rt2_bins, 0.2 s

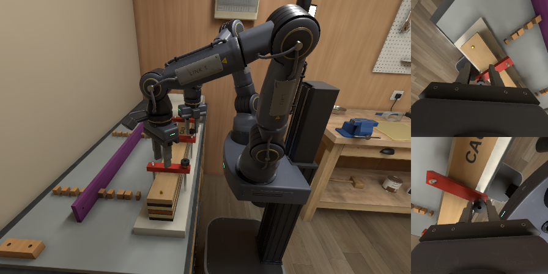R 330 0 202, 0 0 -100, -87 -50 0, 31. L 388 298 250, 0 0 -100, 72 -69 0, 42. Base. Camera 255 778 590, 2 -88 -47, -100 -4 4

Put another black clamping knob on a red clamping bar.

0 128 128 124 128 128 128 254 128 128 128 128 128 128 157 128 128 128
